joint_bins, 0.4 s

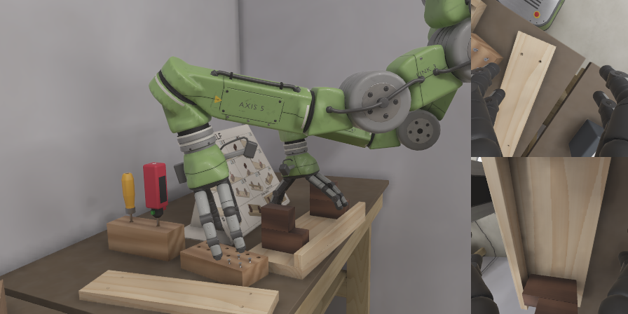R joints -20 0 12 93 121 152 142, 387 -68 80, -18 2 -98, 98 -8 -18, 126, tips 18 -94 133, 18 94 134, -18 94 134, -18 -94 134. L joints 30 -19 72 51 105 165 15, 375 368 168, -23 -13 -97, -50 87 0, 120, tips 19 68 147, 18 -68 147, -18 -68 147, -18 68 147. Torso joints 823. Base. Camera 22 981 420, 47 -87 -17, -88 -47 -4

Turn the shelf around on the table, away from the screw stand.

127 133 108 125 158 90 159 255 128 128 128 128 128 128 128 128 128 128 128 128 128 128 128 128 128 128 128 243 128 128 128 128 128 128 128 128 128 128 128 128 128 128 128 128
